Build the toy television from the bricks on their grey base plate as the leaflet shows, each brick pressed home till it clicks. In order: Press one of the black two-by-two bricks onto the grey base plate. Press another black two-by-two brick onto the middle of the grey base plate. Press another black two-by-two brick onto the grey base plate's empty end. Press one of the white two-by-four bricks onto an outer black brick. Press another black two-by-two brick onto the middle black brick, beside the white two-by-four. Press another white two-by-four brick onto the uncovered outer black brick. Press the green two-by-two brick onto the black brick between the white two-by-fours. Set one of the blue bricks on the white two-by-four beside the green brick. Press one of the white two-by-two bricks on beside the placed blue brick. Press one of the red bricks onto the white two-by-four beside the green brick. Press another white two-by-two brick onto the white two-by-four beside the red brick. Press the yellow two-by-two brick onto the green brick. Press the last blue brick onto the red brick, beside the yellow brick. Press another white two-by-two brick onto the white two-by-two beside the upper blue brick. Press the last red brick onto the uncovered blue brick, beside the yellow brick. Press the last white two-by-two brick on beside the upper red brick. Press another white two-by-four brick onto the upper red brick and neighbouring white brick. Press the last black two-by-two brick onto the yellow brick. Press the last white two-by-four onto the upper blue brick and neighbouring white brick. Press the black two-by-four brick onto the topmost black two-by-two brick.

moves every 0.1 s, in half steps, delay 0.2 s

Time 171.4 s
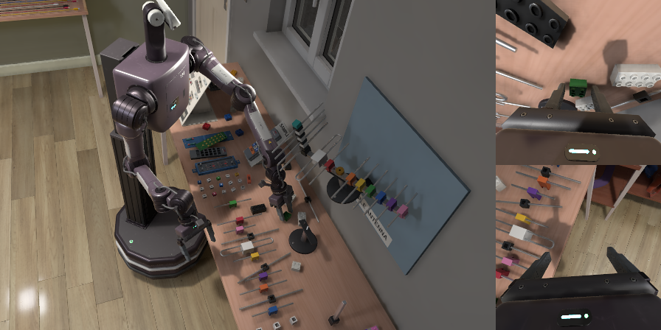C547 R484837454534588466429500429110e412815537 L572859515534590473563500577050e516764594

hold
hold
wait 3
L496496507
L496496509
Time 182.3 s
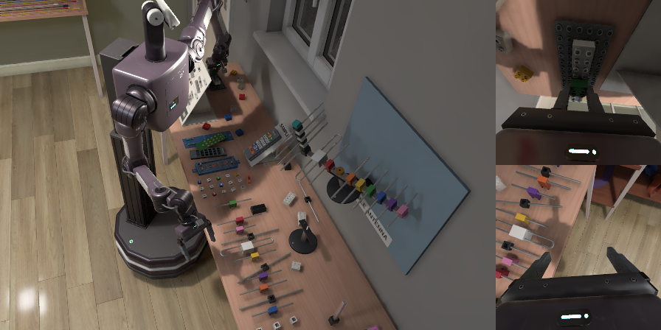C547 R484837455534588466429500429110e412814536 L479846755483590541408500461030e473714704

L498500499
L496496498
hold
L498496499
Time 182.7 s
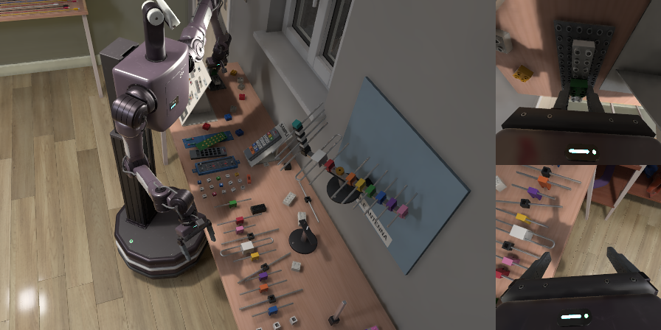C547 R485837455534588466429500429110e412814536 L479846755483590540408500461030e473714704

L497496501
L496498503
L496500503
L497502501
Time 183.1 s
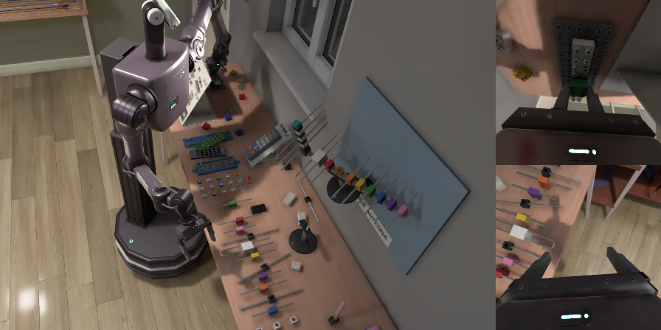C547 R485837454534588466429500429110e412814536 L478846755483590540408500461030e473714703

hold
L496502498
L496510500
L496518500
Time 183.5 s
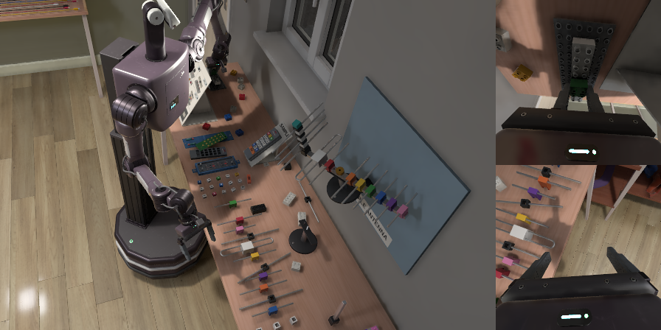C547 R485837455534588466429500429110e412814536 L478846755483590540408500461030e473714704

L495524502
L496530503
L496532503
L496530503
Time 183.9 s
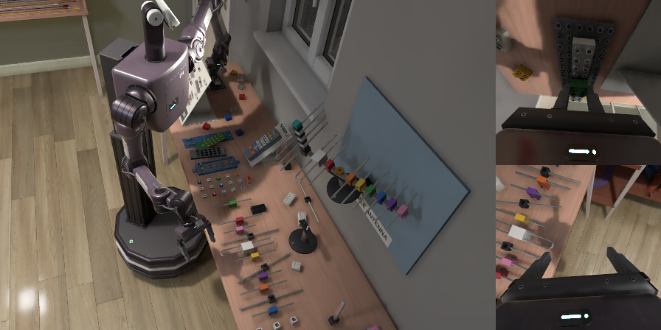C547 R484837454534588466429501429110e412814536 L478846755483590541408501461031e474715704

L498520499
L499510497
L498508499
hold
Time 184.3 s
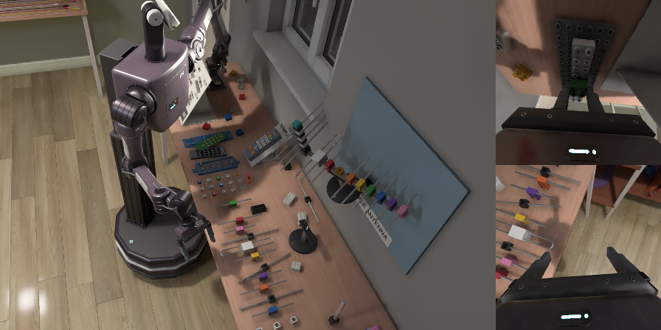C547 R484837454534588466429500429110e411814536 L478847755483590540408500461030e474715704

L497500496
hold
hold
L498500499
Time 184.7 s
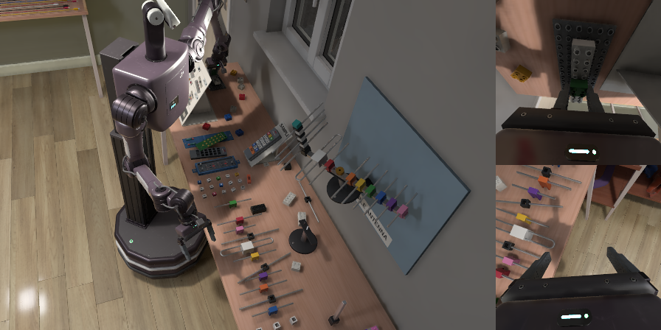C547 R485837455534588466429500429110e412814536 L478847755483590540408500461030e474715704

L500500500
hold
L497500501
hold
L496500500
L495500497
hold
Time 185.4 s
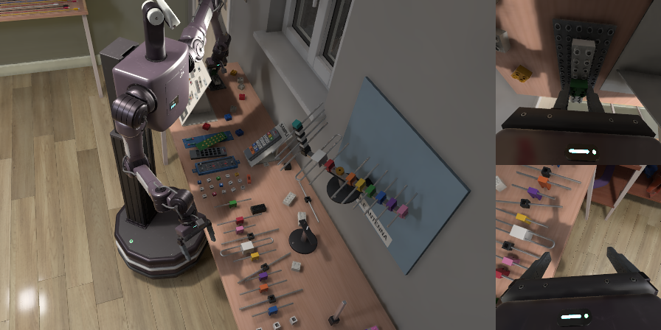C547 R485837454534588466429500429110e412814536 L478847755483590540408500461030e474715704

L497500496
hold
L499500497
L501500498
hold
L500500500
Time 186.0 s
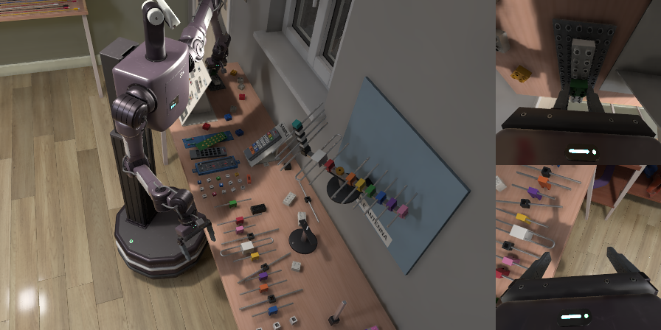C547 R485837455534588466429500429110e412814536 L478847755483590540408500461030e474715704

L499500502
hold
L497500501
L496502500
L496508500
L495516502
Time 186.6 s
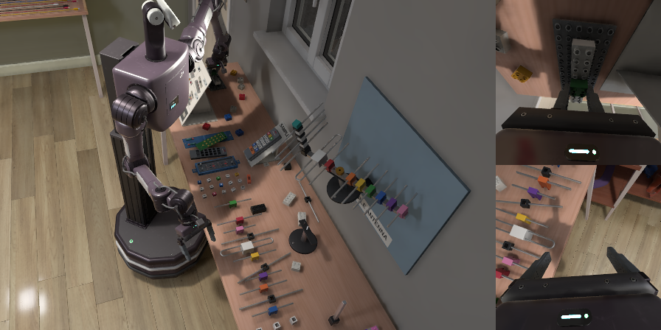C547 R485837455534588466429500429110e412814536 L478847755483590540408500461030e474715704

L494526504
L495534506
hold
L496532504
